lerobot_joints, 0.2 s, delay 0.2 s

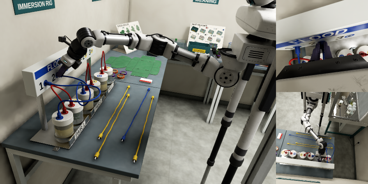R joints 13 102 -89 58 74 -71 -132, 993 197 266, 59 2 -81, 2 -100 -1, 14. Torso joints 687. Camera 483 960 668, 16 -86 -48, -97 -22 8
{"j1.pos": 12.6, "j2.pos": 102.4, "j3.pos": -89.2, "j4.pos": 58.4, "j5.pos": 74.4, "j6.pos": -71.4, "j7.pos": -132.1, "grip.pos": 12, "t1.pos": 687.5}

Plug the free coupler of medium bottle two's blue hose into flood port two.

{"j1.pos": 12.3, "j2.pos": 102.5, "j3.pos": -89.3, "j4.pos": 57.8, "j5.pos": 74.6, "j6.pos": -72.0, "j7.pos": -132.7, "grip.pos": 22, "t1.pos": 687.4}
